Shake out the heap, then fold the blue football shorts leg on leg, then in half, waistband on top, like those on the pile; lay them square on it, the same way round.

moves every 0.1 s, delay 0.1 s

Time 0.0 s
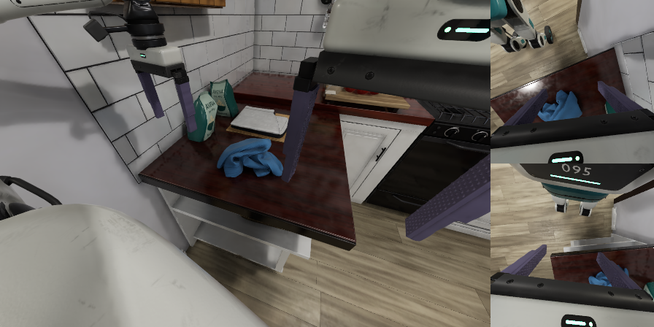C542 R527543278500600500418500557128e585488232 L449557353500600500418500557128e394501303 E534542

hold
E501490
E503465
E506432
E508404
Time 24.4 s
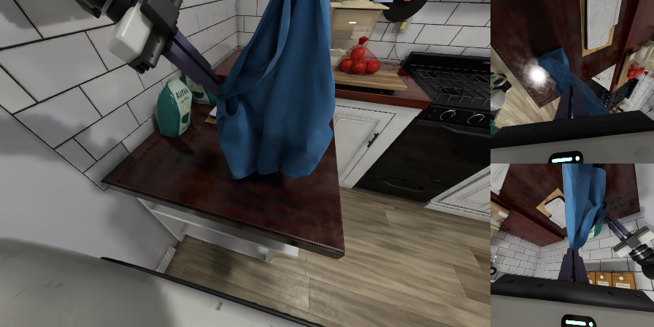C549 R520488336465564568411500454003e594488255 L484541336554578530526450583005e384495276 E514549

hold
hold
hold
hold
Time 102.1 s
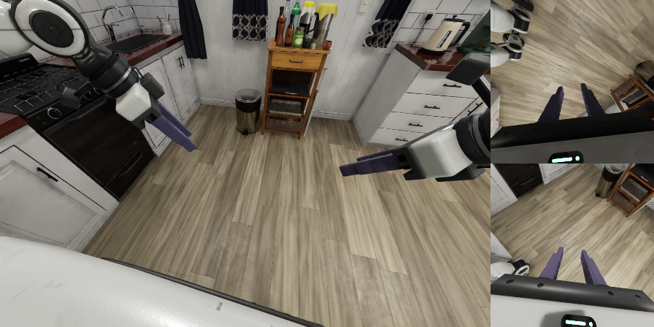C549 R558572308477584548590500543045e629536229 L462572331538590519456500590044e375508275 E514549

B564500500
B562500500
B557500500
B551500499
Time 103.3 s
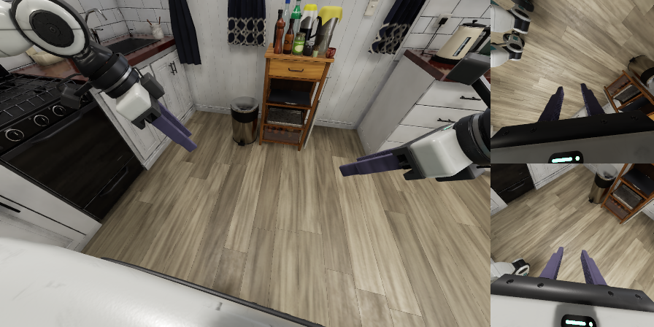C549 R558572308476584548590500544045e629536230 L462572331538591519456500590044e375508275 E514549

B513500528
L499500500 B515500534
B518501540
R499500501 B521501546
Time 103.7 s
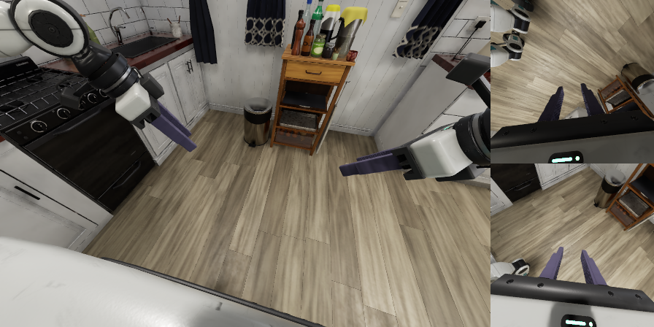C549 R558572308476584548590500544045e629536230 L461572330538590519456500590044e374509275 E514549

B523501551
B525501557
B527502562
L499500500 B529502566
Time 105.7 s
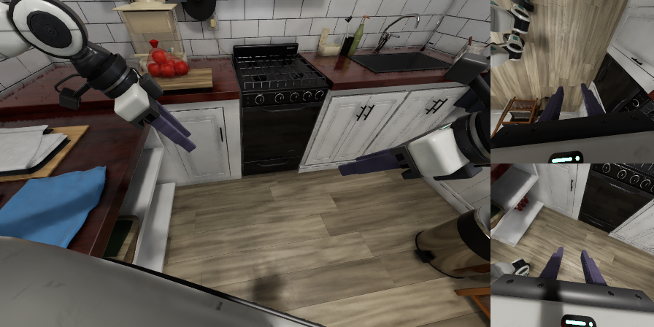C549 R558572309476585548590501544045e629536230 L461573330538590519456500590044e374509274 E514549

B526501560
L500500500 B525501556
R501500499 B522501551
B520501545
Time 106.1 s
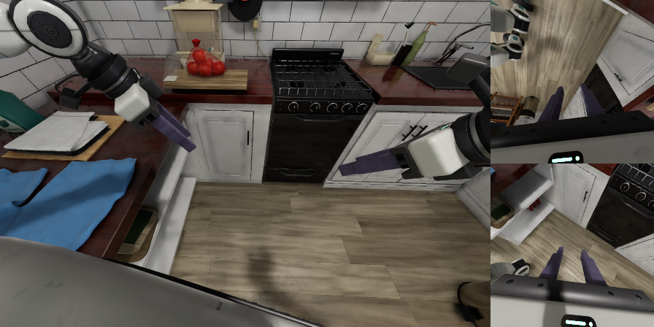C549 R558572308476585548590501544045e629536229 L461573330538590519456500590044e374509274 E514549

B517501539
B514500533
L501500500 B511500526
R501499499 B509500520
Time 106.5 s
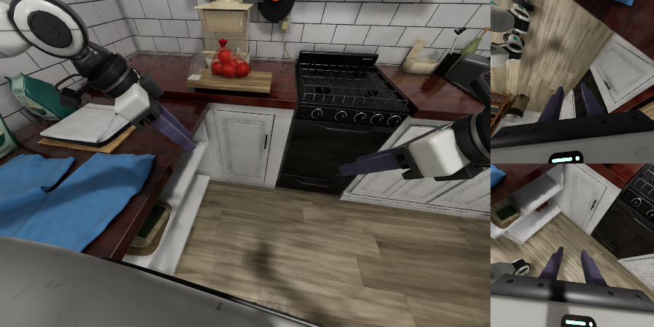C549 R558572308477585548590500544045e629536229 L461573330538590519456500590044e374509274 E514549

B506500514
L501500500 B503500507
B505500501
R501500499 B514500499
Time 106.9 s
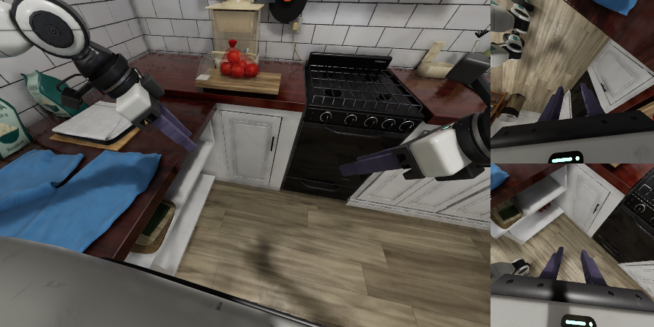C549 R558572308477585548590500543045e629536230 L462573331538590519456500590044e375508275 E514549

R501501501 B527500500
B540500500
B550500500
B557500500
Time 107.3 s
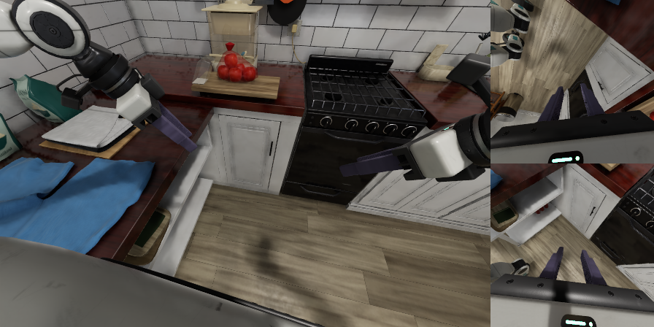C549 R558572308477584548590500543045e629536229 L462573330538590519456500590044e375508275 E514549

B560500501
B560500501
B557500500
B551500500
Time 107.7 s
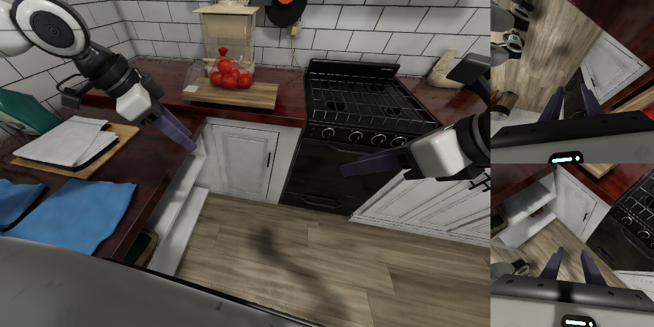C549 R558572308476585548590500543045e629536229 L462573330538591519456500590044e375508274 E514549

B542500500
L499499499 B530500500
B517500500
B506500501
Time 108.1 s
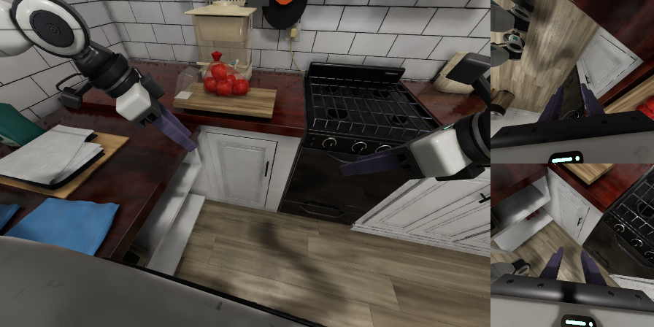C549 R558572308476585548590501544045e629535229 L462573330538591518456500590044e374508274 E514549

B501500505
B501500511
B504500518
B507500524
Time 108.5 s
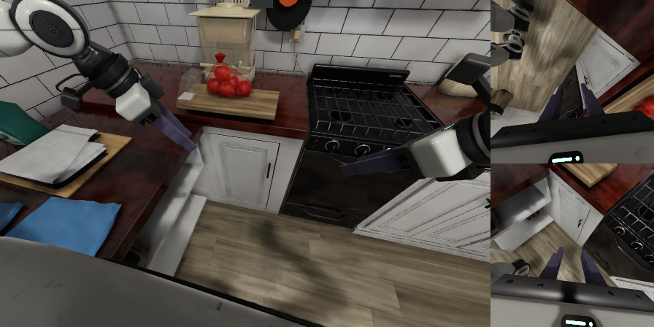C549 R558572308476584548590500544045e629536229 L462573330538591519456500590044e375508275 E514549

B509500530
R499500501 B510500536
L499500500 B511501542
B513501547
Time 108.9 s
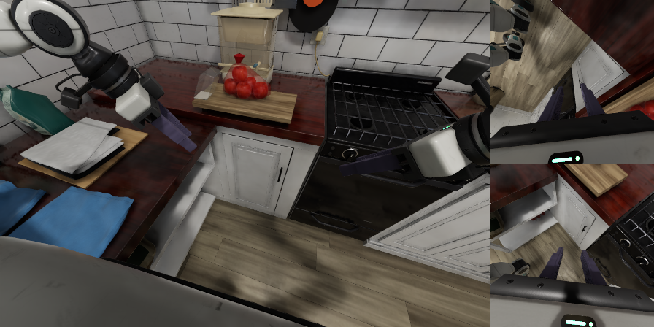C549 R558572309476585548590500544045e629536230 L461573330538591519456500590044e374509274 E514549

B514501552
B515501557
B516501562
R499500500 B517501566
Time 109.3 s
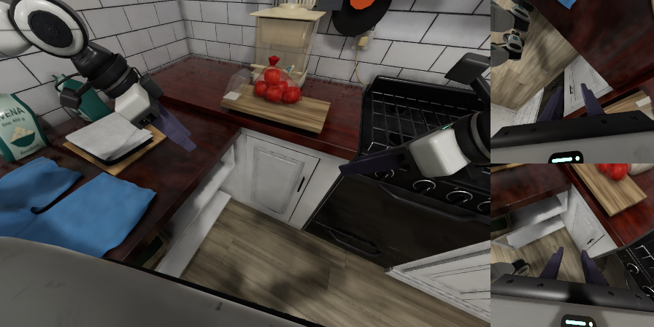C549 R558572309476585548590500544045e629536230 L461573330538590519456500590044e374509274 E514549

B518501570
L499500500 B519501573
B520501576
B521501579
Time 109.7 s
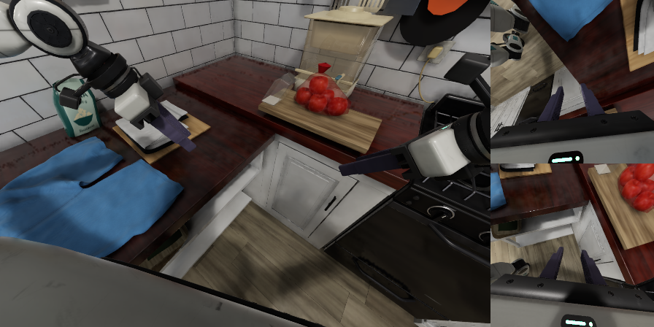C549 R558572309476585548590500544045e629536230 L461573330538590519456500590044e374509274 E514549

B521502581
B521502581
B522502582
B522501583
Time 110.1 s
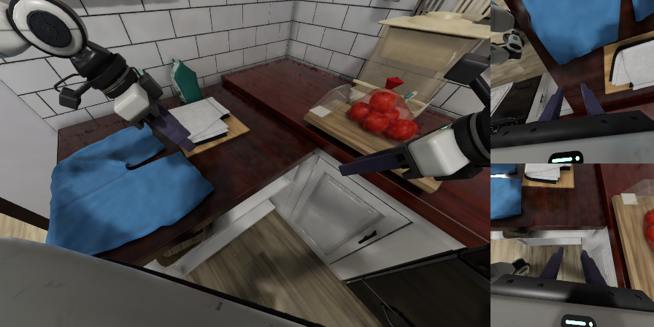C549 R558572309476585548590500544045e629536230 L461573330538590519456500590044e374509274 E514549

B522501583
B521502582
B521502581
B521502580
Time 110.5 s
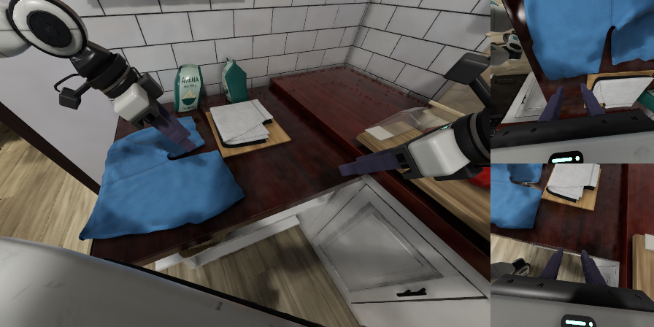C549 R558572308476585548590501544045e629536230 L461573330538590519456500590044e374509274 E514549

B520501578
B520501575
L500500499 B519501572
B518501568
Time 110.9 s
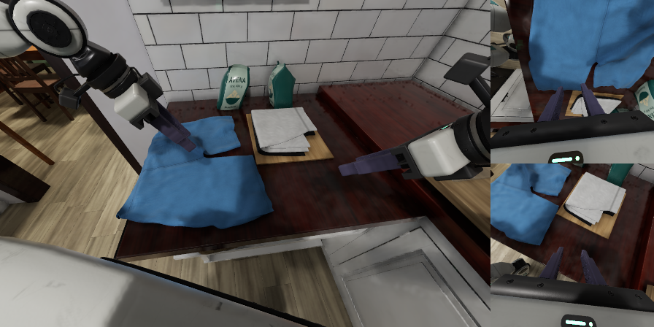C549 R558572308476585548590501544045e629536230 L461573330538590519456500590044e374509274 E514549

B517501564
B516501560
B514501556
B513501551
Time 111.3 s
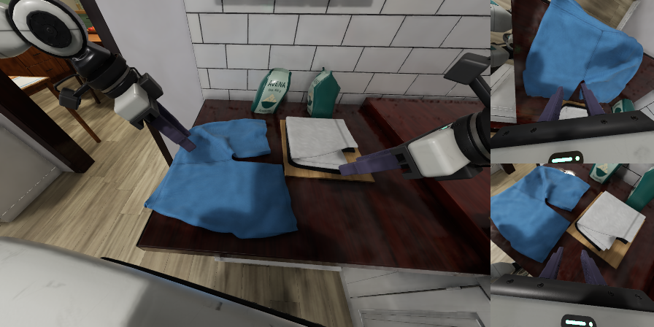C549 R558572308476585548590501544045e629536229 L461573330538590519456500590044e374509274 E514549

L501500500 B512501545
B511500540
R501500500 B509500534
B507500528
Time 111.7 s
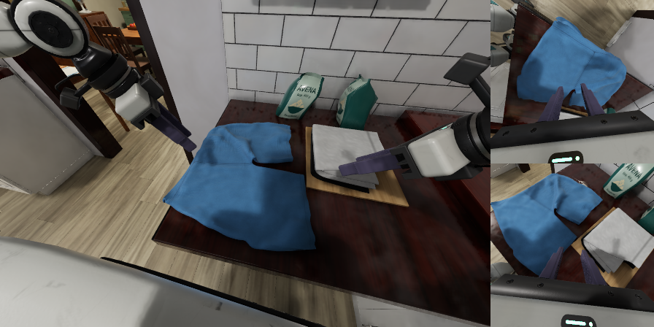C549 R558572308477585548590500544045e629536229 L461573330538590519456500590044e374509274 E514549

B505500522
B504500515
R501500499 L501500500 B503500509
hold
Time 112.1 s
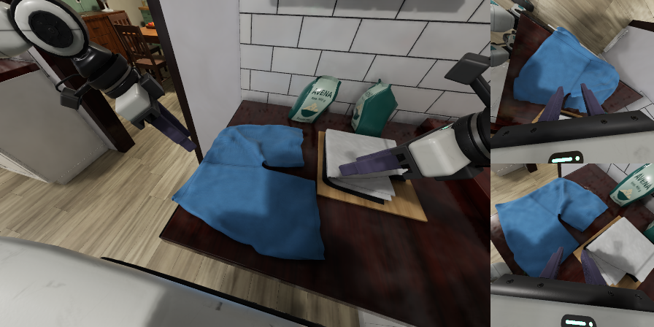C549 R558572308477585548590500543045e629536229 L462573330538590519456500590044e375508274 E514549

hold
hold
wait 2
E496501
E480505
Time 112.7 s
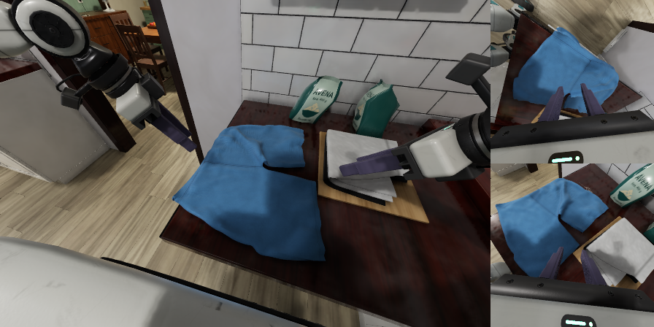C549 R558572308476585548590500544045e629536229 L462573330538591519456500590044e375508274 E514549

E457509
E443512
E450510
hold
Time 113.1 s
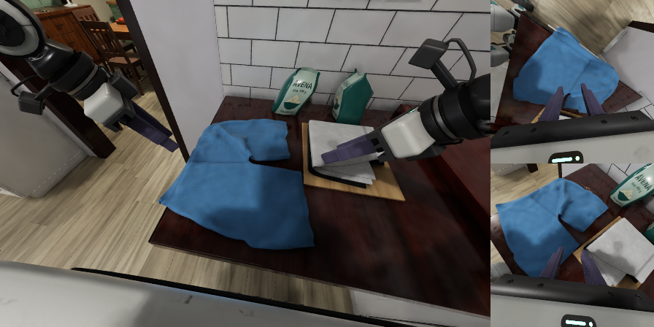C551 R543572318468585543581500559045e627535253 L444572323534591525441500581044e368508253 E504551

hold
hold
hold
hold
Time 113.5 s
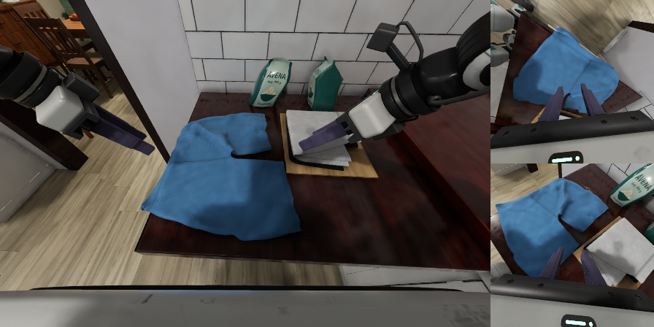C552 R537571322465585541577500564045e625535262 L438572319532591528436500576044e367507243 E500552

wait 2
R496507517501501501500 L498504511500498500500
R493514534503502502503 L495509522500497500503
R492519541503503502500 L494512526500497499500
R492518541503503502500 L495511525501496499504
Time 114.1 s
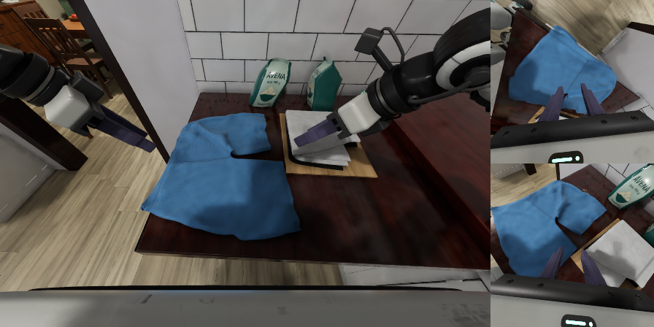C552 R535575331465583543578500563045e622538267 L436574325532591528433500575044e369505248 E500552

R492516540504503502500 L495510524501496500500
R492516540504503502505 L495510524501496500500
R492517541504503502500 L495510525501496499500
R492517541504503502500e486508515 L494510525501496499500
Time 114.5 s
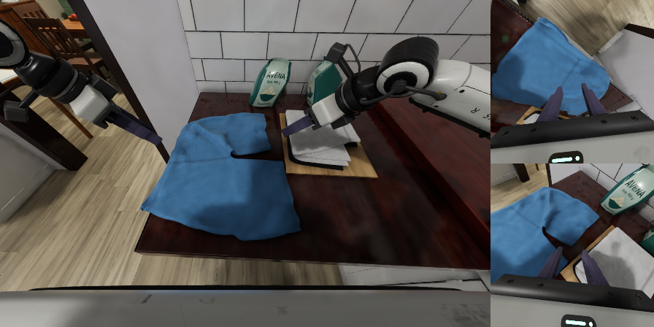C552 R531583349464580549580500559050e615543275 L434579336531590531429500570048e373504255 E500552

R492517540504503502500 L494510525501496500500
R492515541504503502500 L494510525501496500504
R492516540503503503500 L494510525501496500500
R492516540504503503504 L494510525501496499505
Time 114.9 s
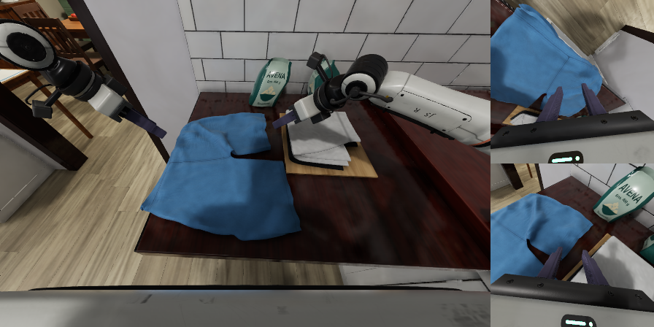C552 R528590367464576554583500556050e607547283 L432583347529590533425500566048e377504262 E500552

R492516541504503502500 L495510524501497499500
R492517541504504502505 L495510525501497500500
R492516540504504502500 L494510525501496500500
R492516540504503502500 L494510525501496499503
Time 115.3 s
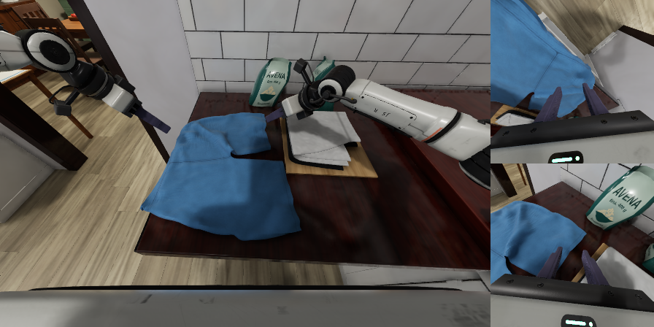C552 R524598385464572559586500552055e597552289 L429588359528589536422500562053e381507270 E500552

R492516541504503502500 L494510525501496499500
R493515538504503502500 L495510523501496500500
R496509523 L497506514
hold
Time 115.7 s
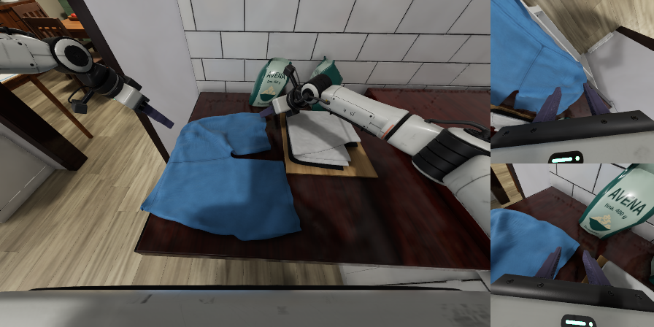C552 R521605401465569563587500549055e584555294 L427592369527589538418500558056e385510276 E500552

R500498501
hold
R499502502
R496508509
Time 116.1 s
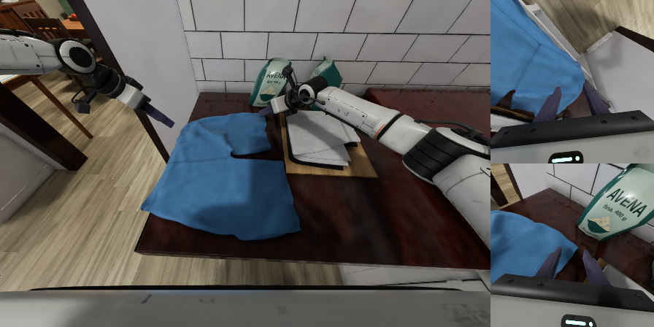C552 R521605402465568564587500548055e584555294 L427592369527588538418500558056e384510276 E500552

R492515516
R490519520
R491518520
R495514513
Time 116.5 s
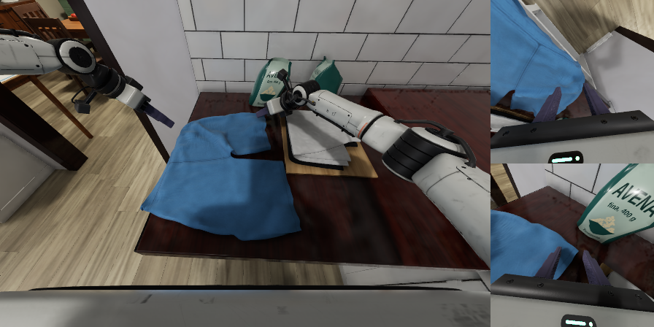C552 R518611409464568564587500549055e570557298 L427592369527588538418500558056e384510276 E500552

R498510506
R499508503
R499507503
R499505502
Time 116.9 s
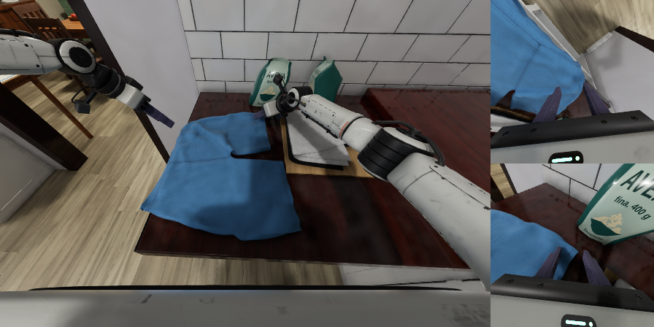C552 R516616412465568564587500549055e564558298 L427592369527588538418500558056e384510276 E500552

hold
hold
hold
R500503500500500500491
hold
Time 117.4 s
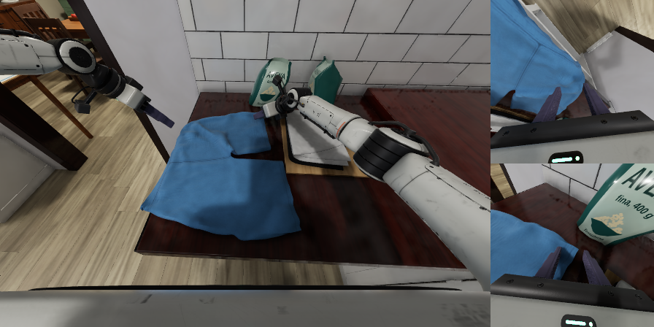C552 R516616412464568564587500549055e564558298 L427592369527588538418500558056e384510276 E500552

hold
hold
R501503500499500499491
hold
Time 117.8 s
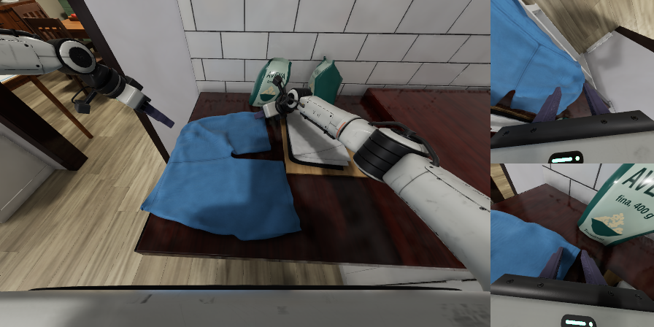C552 R516616412464567564587501549037e563558298 L427592369527588538418500558056e384510276 E500552

hold
hold
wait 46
R502503500500501499490
hold
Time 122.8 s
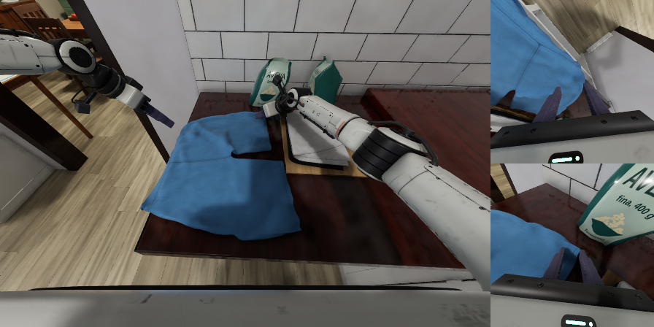C552 R516616412464568564587501549037e563558298 L427592369527588538418500558056e384510276 E500552

hold
hold
hold
hold
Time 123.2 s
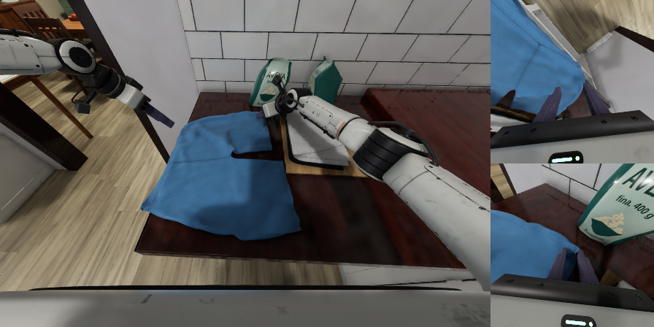C552 R516616412464568564588500548027e563558298 L427592369527588538418500558056e384510276 E500552

R501503499499500499490
hold
hold
hold
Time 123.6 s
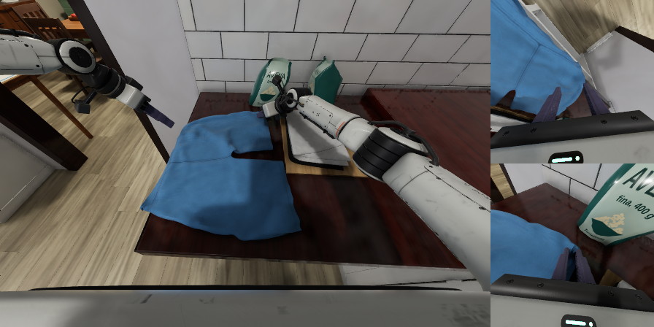C552 R516616412464568564588500548017e563558298 L427592369527588538418500558056e384510276 E500552

R502503500500500500491
hold
hold
hold
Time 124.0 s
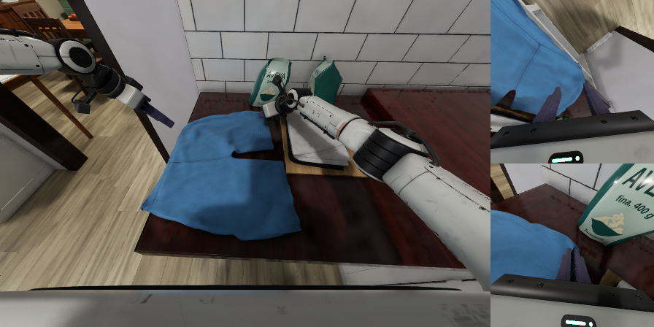C552 R516616412464567564587501548007e563558298 L427592369527588538418500558056e384510276 E500552

R502503500499500499495
hold
hold
hold
